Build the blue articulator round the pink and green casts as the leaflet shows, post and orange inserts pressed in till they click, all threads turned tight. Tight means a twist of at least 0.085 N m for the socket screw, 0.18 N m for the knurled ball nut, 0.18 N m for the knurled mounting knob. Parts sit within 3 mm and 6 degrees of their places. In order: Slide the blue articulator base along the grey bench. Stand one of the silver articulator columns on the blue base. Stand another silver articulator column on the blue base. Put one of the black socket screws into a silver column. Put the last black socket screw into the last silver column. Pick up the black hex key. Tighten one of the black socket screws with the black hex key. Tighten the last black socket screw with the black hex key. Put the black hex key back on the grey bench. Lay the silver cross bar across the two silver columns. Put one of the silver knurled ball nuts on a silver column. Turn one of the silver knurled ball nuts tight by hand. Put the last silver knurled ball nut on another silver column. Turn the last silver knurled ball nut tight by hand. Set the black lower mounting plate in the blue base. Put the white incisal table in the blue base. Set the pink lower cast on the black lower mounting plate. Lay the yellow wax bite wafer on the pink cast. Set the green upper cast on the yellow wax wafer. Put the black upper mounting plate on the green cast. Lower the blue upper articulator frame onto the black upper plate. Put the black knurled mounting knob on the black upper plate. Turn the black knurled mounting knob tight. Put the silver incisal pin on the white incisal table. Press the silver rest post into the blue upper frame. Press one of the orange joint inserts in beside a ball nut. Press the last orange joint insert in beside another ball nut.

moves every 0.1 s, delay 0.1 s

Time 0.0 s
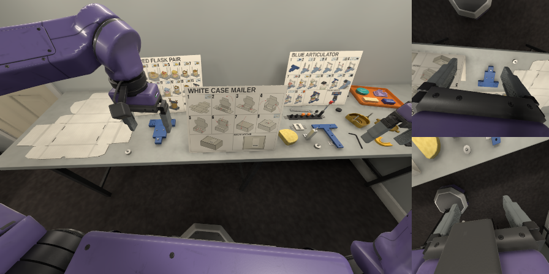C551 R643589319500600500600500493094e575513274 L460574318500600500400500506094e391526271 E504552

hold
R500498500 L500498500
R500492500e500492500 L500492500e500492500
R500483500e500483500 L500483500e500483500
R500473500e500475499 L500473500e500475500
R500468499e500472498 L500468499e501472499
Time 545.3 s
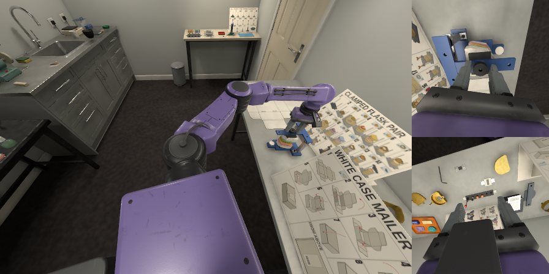C551 R612581160500600500501500600073e555564110 L610632367500600501400500503039e527572354 E574552

L500500500500442499500e500496501
L500500500500455500500
L500500500500473500500
L500500500500487500461
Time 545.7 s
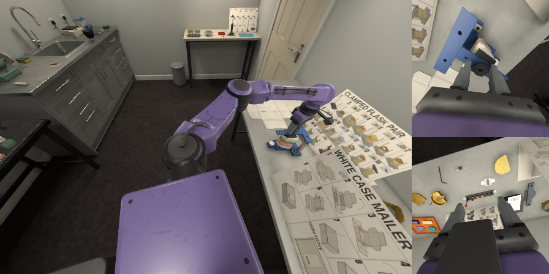C551 R612581160500600500501500600073e555564110 L610632367500600500415500448039e527571354 E574552

L500503500
L499505500500501500500
L499506500500511500500
L499506500500524500500
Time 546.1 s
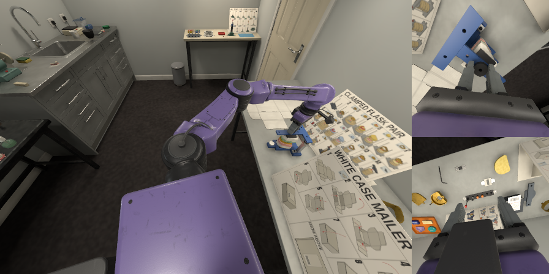C551 R612582160500600500501500600073e556564111 L610633367501600500415501447028e527571354 E574552

L500506500500542501500
L500506501500557501500e500508501
L500506501500567501500e500512499
L499506501500570501500e498511501
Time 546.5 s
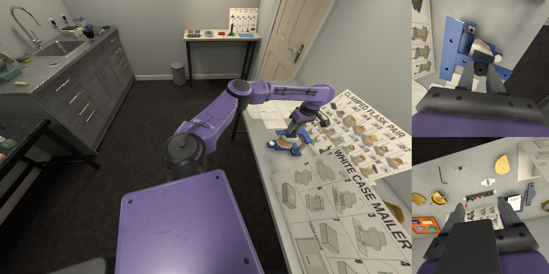C551 R612581161500600500501499600073e556564111 L610632367501600500400501500028e527572354 E574552

L499506501500571501500e499509500
L499506501500571501500e499508500
L499506501500572501500e500510499
L499506501500572501500e501510499
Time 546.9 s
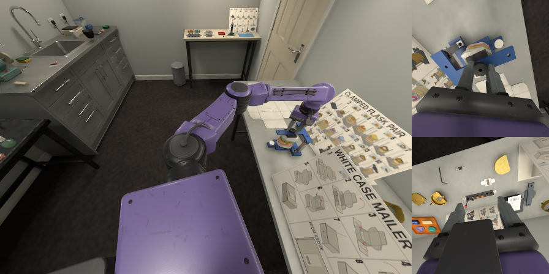C551 R612581161500600500501500600073e556564111 L610632367501600500432501573028e527574355 E574552

L499506501501572501500e500508500
Re499499500 L499506501501572501500e500507500
L499506501501572501500e499507500
L500506501500572501500e500510498
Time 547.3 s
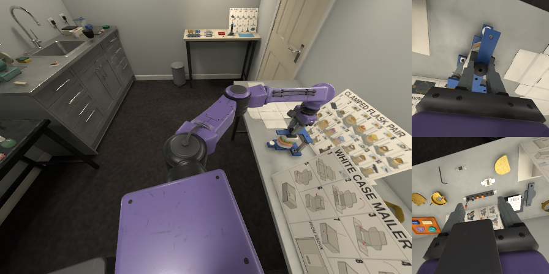C551 R612581160500600500501500600073e555563111 L610632367500600500508500600028e527576355 E574552

L499506501500571501500
L499506501500571500500
L499506501501571500500e500509500
L500506501501570500500
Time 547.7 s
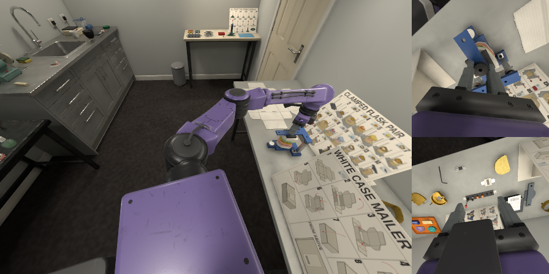C551 R612582161500600500501500600073e555563111 L610633367500600500578500562028e527579354 E574552

L500506501501560500500
L500506502500546500500
L500506502500528500500
hold
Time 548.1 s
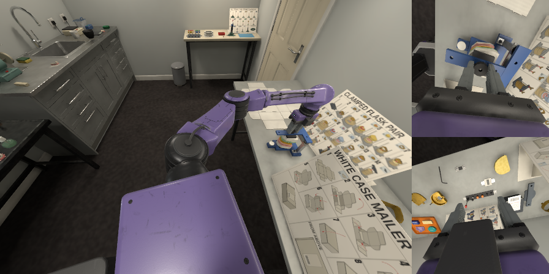C551 R612582161500600500501500600073e555563111 L610633367500600500599500512028e527580354 E574552

hold
hold
hold
L500506501500509500500
L500506501500517500500
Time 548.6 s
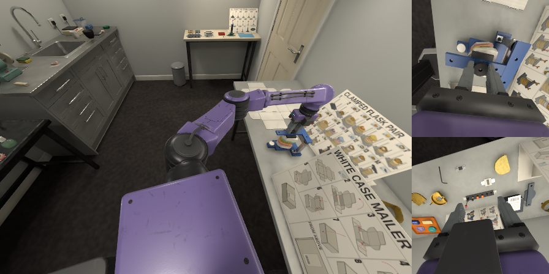C551 R612582161500600500501500600073e555563111 L610633367500600500600500505028e527580354 E574552

L500506501500524500500e499506500
L500506502500526500500e499507500
L500506501500526500500e499507500
L500505501500526500500e499505500
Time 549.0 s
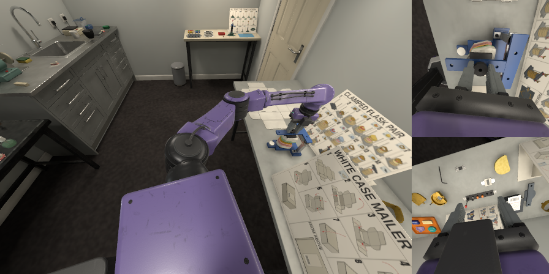C551 R612581161500600500501500600073e555563111 L610633367500600500599500483028e527581354 E574552

L500505501500526500500e499504500
L500506501500526500500e500503500
L500506501500526500500e499503500
L500505501500526500500e500503500
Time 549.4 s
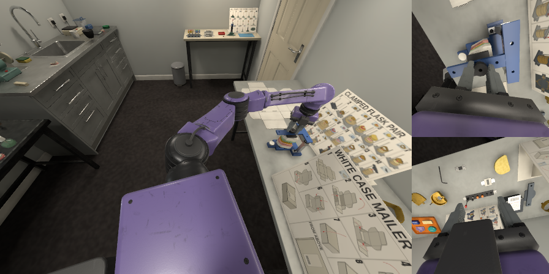C551 R612581161500600500501500600073e555563111 L610632367500600500588500452028e527581354 E574552

L500505501500526500500e500504500
L500505501500526500500e500504500
L500505501500527500500e500504500
L501501501500500500500
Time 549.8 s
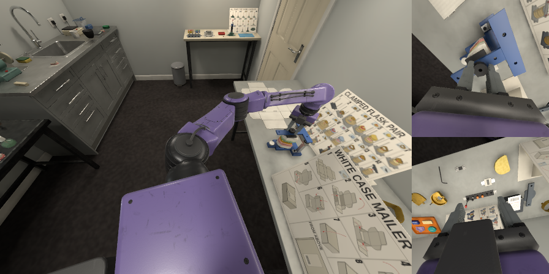C551 R612581160500600500501500600073e555563111 L610632367500600500570500429028e527582354 E574552

hold
hold
hold
hold
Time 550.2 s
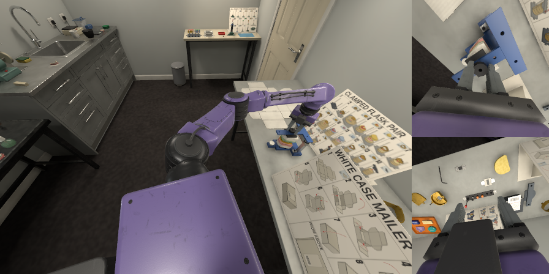C551 R612581160500600500501500600073e555563110 L610632367500600500573500431028e527581353 E574552

L500501501500501500500
L500503501500505500500
L500505502500510500500
L500506502500510500500
hold
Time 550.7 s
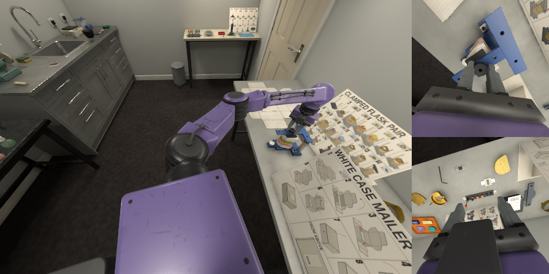C551 R612581161500600500501500600073e555563111 L610632367500600500569500427028e527581354 E574552

hold
hold
L500506501500505501500
L500506501500509501500
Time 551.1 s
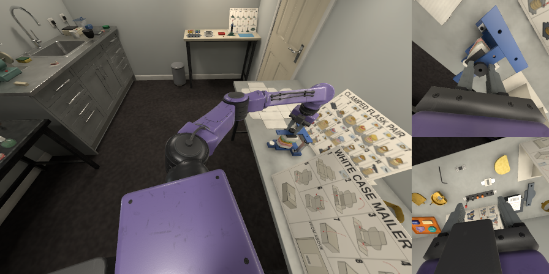C551 R612581161500600500501500600073e556563111 L610632367500600500566500425028e527582354 E574552

L500506501500512501500
L500506501500512500500
L500506501500509500500
hold
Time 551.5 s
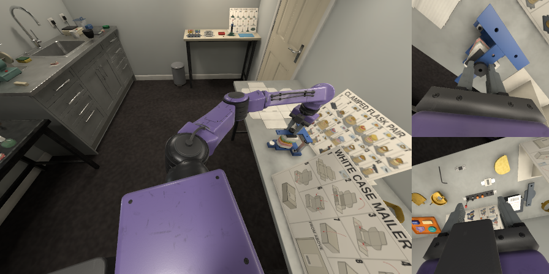C551 R612581161500600500501500600073e555563111 L610632367500600500557500418028e527582354 E574552

hold
hold
L500506501500508501500e501506498
L500506501500514501500
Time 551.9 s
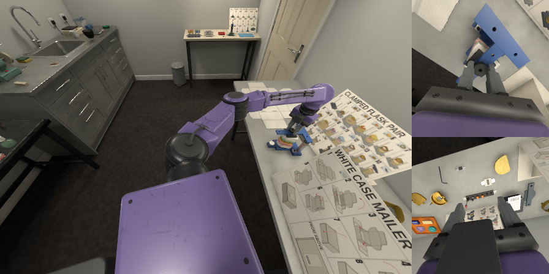C551 R612581161500600500501500600073e555563111 L610632367501600500554500416028e527582354 E574552

L500505501500514501500
hold
L500505501
hold
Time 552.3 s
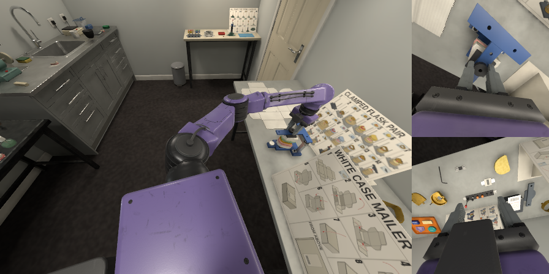C551 R612581161500600500501500600073e555563111 L610633367500600500545500411028e527583353 E574552

hold
L500505501500509501500
L500505501500515501500
L500505501500515500500
hold
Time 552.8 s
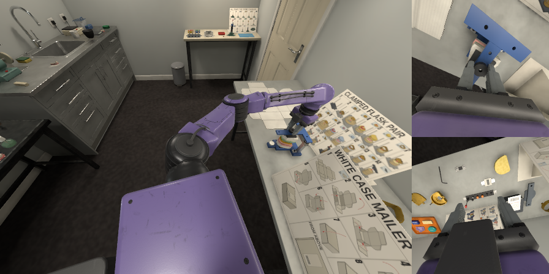C551 R612581160500600500501500600073e555563111 L610633367500600500534500406028e528583353 E574552

hold
hold
L500502501500501501500
L500500501500501501511
L500499501
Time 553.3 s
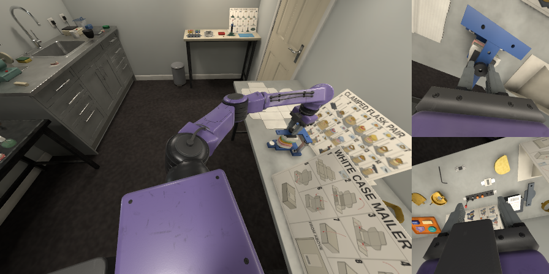C551 R612581160500600500501500600073e555563111 L610633367500600500532500405031e527583353 E574552

hold
L499498500500500500500
hold
hold
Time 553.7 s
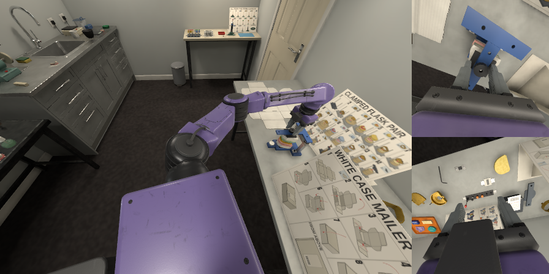C551 R612581160500600500501500600073e555563110 L610632367500600500532500405039e527583353 E574552

hold
hold
E495500
L500500500 E480500
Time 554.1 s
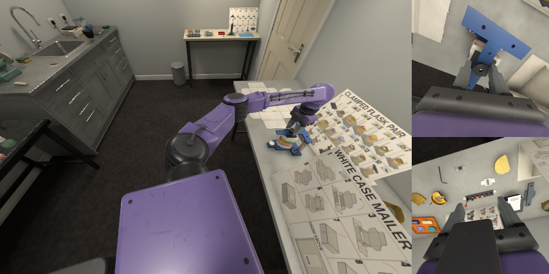C551 R612581161500600500501500600073e555563110 L609632367500600500532500405039e527583353 E574552

E457500
E429500
E401500
E375500
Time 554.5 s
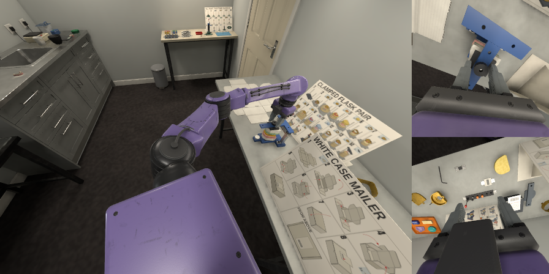C551 R623581181500600500483500599073e576563122 L584632384500600500548500412039e505583356 E564552

E353500
E336500
E323500
E316500
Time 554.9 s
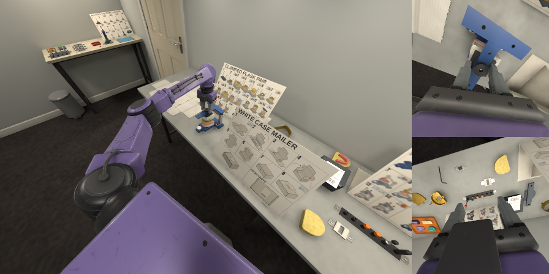C551 R630581259500600500431500572073e624563183 L485632405500600500589500454039e435583338 E530552

E314500
E318500
E328500
E343500
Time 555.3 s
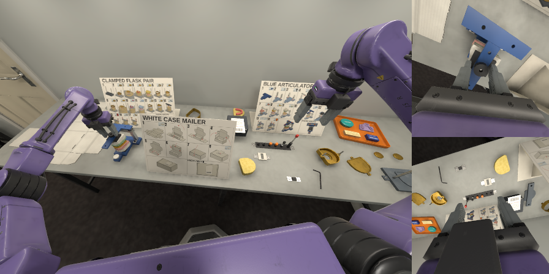C551 R567581347500600500400500496073e619563292 L361632336500600500593500536039e378583254 E482552

E363500
E387500
E415500
E445500
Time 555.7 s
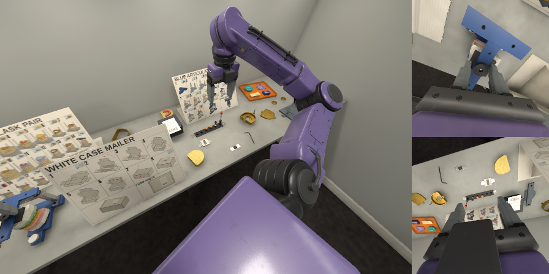C551 R501581365500600500415500448073e574563344 L328632253500600500563500577039e383583191 E452552

hold
hold
hold
hold
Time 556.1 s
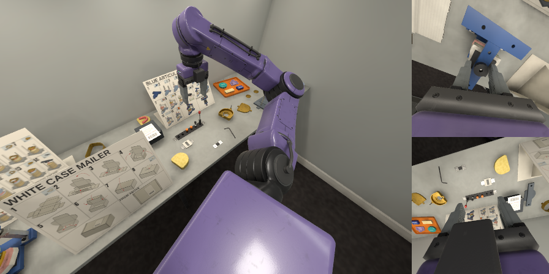C551 R488581364500600500421500439073e562563351 L326632236500600500555500583039e388583179 E446552

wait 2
R500501501 L500499500
R501507507500503500500 L500491500
R501515514500506500495 L502483499500499500500
R501526524500512500500 L509477494500496500500
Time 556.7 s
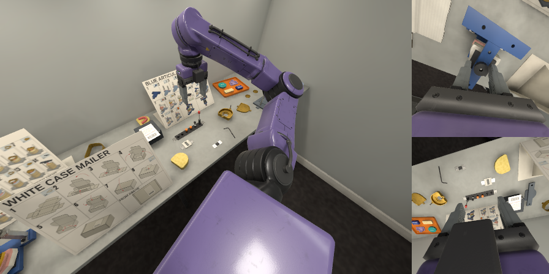C551 R488582366500600500420500440073e563563351 L326631236500600500555500583039e388582179 E446552

R502533531500516500495 L518477487500492500500e503496474
R502536534500520500500 L530483477500486500500
R502535533500522500495 L538490470500481500500
R502533530501523500500 L543495466500478499500
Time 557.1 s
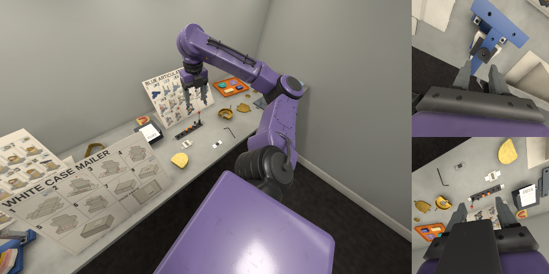C551 R488593375500600499410500456059e563565350 L333624231499600500546500589039e389580171 E446552

R502531529501523500495 L543498467500477499500
R502530529501523501500 L542499469500477498500
R501530529501523501495 L541500470500477499500
R501530529501523501500 L541501470500476498500
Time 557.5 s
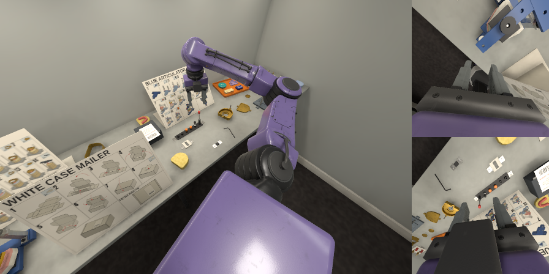C551 R489604385500600499402500482049e563567351 L347623220499600500521500598039e395577154 E446552

R501531529501523500495 L542501468500477499500
R502532530500523500500 L544501466500477499500
R502533531500523500495 L544502466500480499500
R502535533500522500500 L538502471500484499500
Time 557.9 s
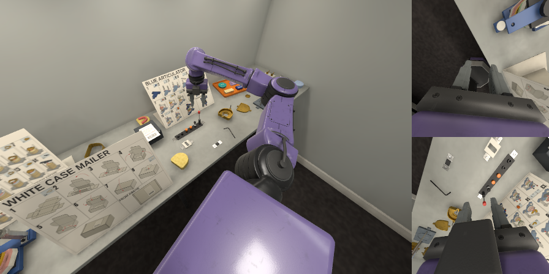C551 R489616397500600499401500512039e560568352 L363624208499600500492500600039e406573136 E446552

R501536534501520500495 L529501479500489498500
R501532530501516500500 L517500488
R500525524501511501495
R500514514501506501500 L502501498
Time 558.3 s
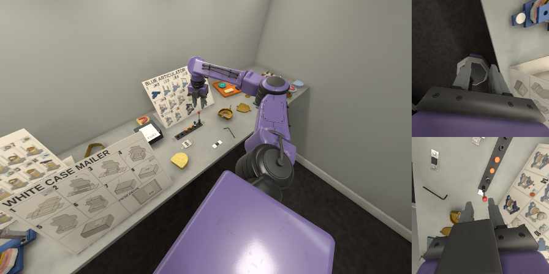C551 R490627407501600499405501531029e554568354 L370624203500600500483500598039e413571130 E446552

R500506506501503501496
hold
R500499500
hold
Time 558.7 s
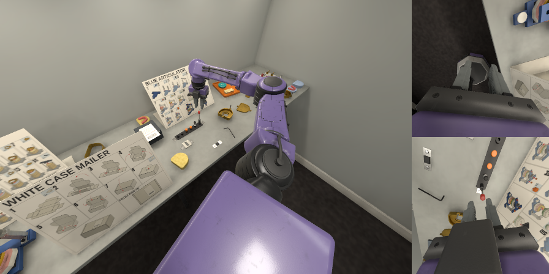C551 R490628408500600500406500534025e554568354 L371624202500600500482500598039e413571130 E446552

R499501501
R498509502
R498518504500499500500
R498526504
